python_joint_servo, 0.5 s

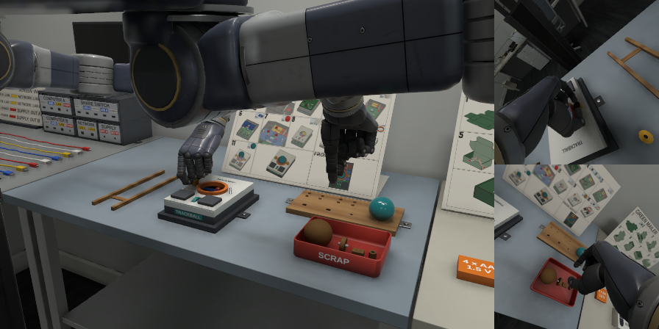R joints 97 100 -87 133 74 -57 45, 370 -294 153, 0 0 -100, 100 0 0, 12, tips 15 28 124, 15 66 126, 6 44 74, -10 40 66, -21 39 59. L joints 9 79 -90 61 110 -107 -125, 424 40 50, 1 0 -100, 100 -2 1, 5, tips 18 -32 106, 18 -61 108, 6 -44 63, -10 -42 56, -22 -42 51. Torso joints 519. Base. Camera -270 -466 382, 83 45 -32, 48 -88 0
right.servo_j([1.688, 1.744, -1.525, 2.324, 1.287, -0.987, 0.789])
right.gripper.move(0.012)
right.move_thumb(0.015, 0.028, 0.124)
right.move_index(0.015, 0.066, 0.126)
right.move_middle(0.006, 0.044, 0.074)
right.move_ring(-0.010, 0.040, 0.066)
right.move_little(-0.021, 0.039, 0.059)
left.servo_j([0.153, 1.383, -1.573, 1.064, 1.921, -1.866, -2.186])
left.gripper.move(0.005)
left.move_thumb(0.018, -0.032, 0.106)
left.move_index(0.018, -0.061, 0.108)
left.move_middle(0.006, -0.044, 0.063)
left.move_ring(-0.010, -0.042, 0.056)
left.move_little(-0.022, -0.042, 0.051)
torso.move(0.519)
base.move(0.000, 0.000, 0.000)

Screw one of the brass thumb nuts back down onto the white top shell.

right.servo_j([1.690, 1.746, -1.520, 2.325, 1.294, -0.987, 0.787])
right.move_thumb(0.015, 0.027, 0.124)
right.move_middle(0.006, 0.043, 0.074)
left.servo_j([0.066, 1.456, -1.700, 1.039, 1.948, -1.901, -2.434])
left.gripper.move(0.012)
left.move_thumb(0.018, -0.028, 0.107)
left.move_index(0.017, -0.065, 0.108)
left.move_middle(0.006, -0.045, 0.063)
left.move_ring(-0.010, -0.042, 0.057)
left.move_little(-0.022, -0.042, 0.052)
torso.move(0.518)
